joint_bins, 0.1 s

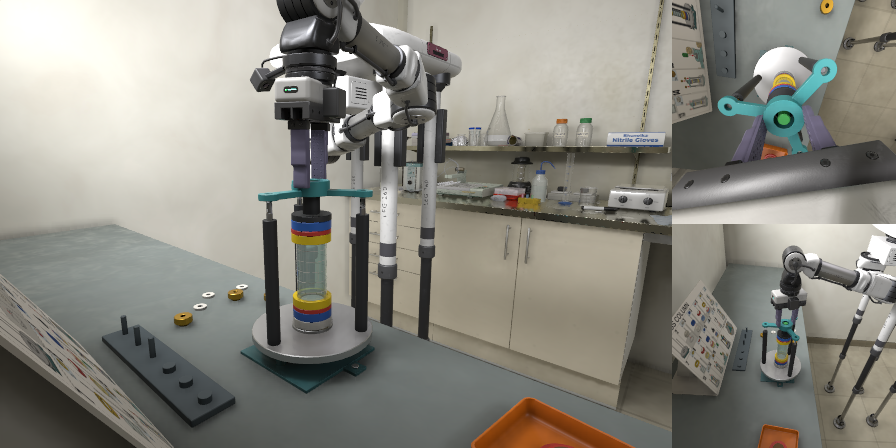R joints -80 104 79 77 78 103 71, 682 375 256, 1 0 -100, -94 -33 0, 48. Torso joints 676. Base. Camera 1073 735 302, -76 -62 -20, -63 78 0

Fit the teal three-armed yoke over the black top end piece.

128 127 128 128 128 128 129 92 128 128 128 128
